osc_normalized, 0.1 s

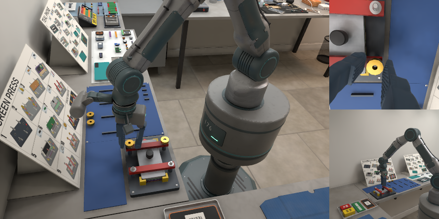R 569 28 62, 3 -2 -100, 85 -52 4, 33. Base. Camera 754 540 657, -41 -65 -64, -87 49 6

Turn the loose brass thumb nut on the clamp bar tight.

[0.005, 0.024, 0.002, 0.002, -0.010, 0.341, 0.27, 0.000, 0.000, 0.000]
